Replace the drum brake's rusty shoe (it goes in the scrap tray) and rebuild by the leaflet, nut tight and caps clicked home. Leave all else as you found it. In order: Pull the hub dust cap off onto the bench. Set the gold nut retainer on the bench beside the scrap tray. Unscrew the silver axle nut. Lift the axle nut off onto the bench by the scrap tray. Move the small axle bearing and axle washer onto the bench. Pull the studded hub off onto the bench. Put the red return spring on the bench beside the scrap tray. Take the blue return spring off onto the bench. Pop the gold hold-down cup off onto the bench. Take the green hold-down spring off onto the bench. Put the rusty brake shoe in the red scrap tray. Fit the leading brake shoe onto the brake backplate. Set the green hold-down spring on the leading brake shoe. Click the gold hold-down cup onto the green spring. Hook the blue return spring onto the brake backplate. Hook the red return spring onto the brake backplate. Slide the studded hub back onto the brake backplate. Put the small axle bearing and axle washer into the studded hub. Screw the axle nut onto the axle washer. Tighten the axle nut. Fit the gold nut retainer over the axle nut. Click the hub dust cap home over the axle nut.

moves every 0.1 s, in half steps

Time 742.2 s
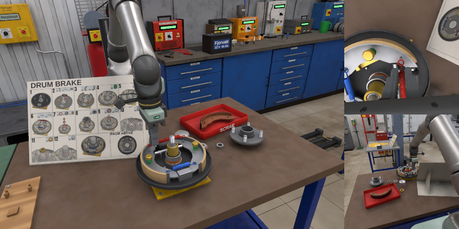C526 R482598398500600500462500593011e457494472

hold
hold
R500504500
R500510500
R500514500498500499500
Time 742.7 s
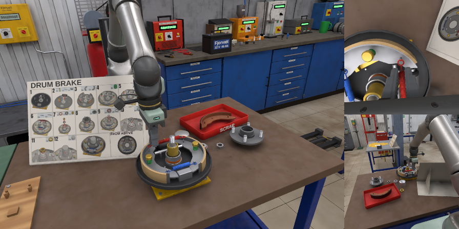C526 R482599398500600500463500593011e458494472

R500514500
R500514500
R500516500
R500512500
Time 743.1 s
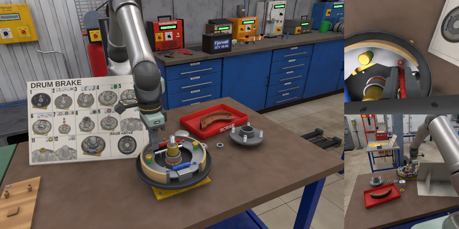C526 R482603398500600500463500593011e458496471

R500508500
R500506500
hold
hold
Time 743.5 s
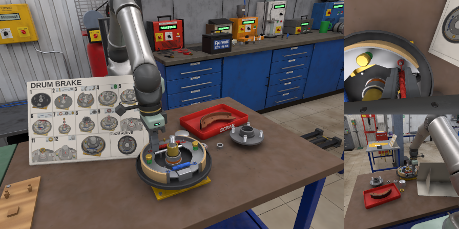C526 R482604398500600499463501593011e458496471

R500502500500500500510
R500502500500500500507
hold
hold
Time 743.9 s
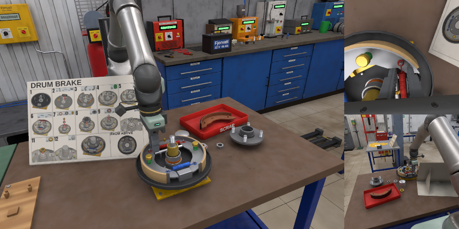C526 R482604398500600499463500593018e458496471

R500492500
R500482500
R506476507500494500500
R515476516500484500500
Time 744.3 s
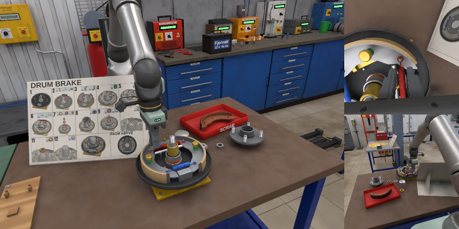C526 R483600399500600499459501591018e458494472

R532480533500474500540
R549486550502464501540e504476523
R566490559502456501540
R576492560500456500512
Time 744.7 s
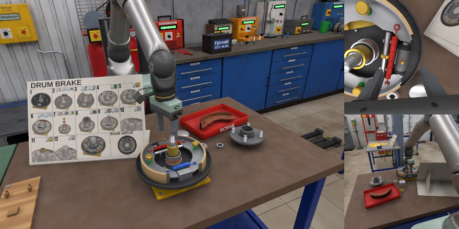C526 R494597411500600500435500576066e459489477

R585496559500456500500
R589498554500456500500
R593500549500456500500
R597502545500456500500
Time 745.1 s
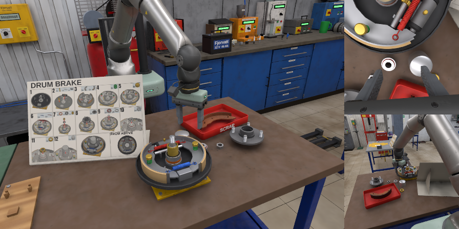C526 R515597422500600499413500550066e466488482

R597504538502456501500
R599506533502456501500
R599508526500456500500
R601510521501456498500
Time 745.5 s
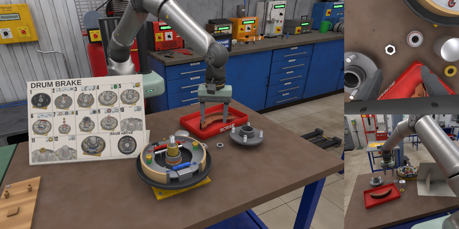C526 R537598429499600500402499517066e477495482

R601512514501456498500
R602514508500456500500
R595516503498456499500
R582518498499456497500
